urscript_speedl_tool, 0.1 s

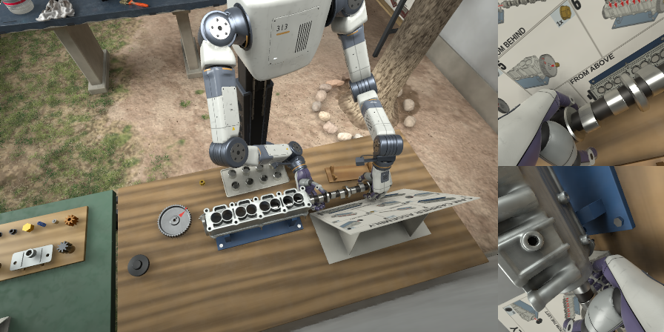R 264 847 339, 54 -44 -72, -6 83 -56, 58, tips 15 11 124, 21 83 126, 4 83 125, -12 84 121, -28 86 109. L 461 894 407, -11 97 23, -33 -26 91, 44, tips 15 -17 124, 21 -76 126, 4 -77 126, -12 -77 122, -28 -79 109. Base. Camera 950, 1 87 49, 100 -1 0

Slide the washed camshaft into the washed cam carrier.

speedl(in_tool([0.000, 0.000, 0.000, 0.00, 0.00, 0.00]), a=5) # right
rq_move(102) # right
set_thumb([0.000, 0.000, 0.000]) # right
set_index([0.000, 0.000, 0.000]) # right
set_middle([0.000, 0.000, 0.000]) # right
set_ring([0.000, 0.000, 0.000]) # right
set_little([0.000, 0.000, 0.000]) # right
speedl(in_tool([-0.022, 0.010, 0.002, -0.35, 0.12, 0.08]), a=5) # left
rq_move(137) # left
set_thumb([0.000, 0.000, 0.000]) # left
set_index([0.000, 0.000, 0.000]) # left
set_middle([0.000, 0.000, 0.000]) # left
set_ring([0.000, 0.000, 0.000]) # left
set_little([0.000, 0.000, 0.000]) # left
set_base([0.000, 0.000, 0.00])
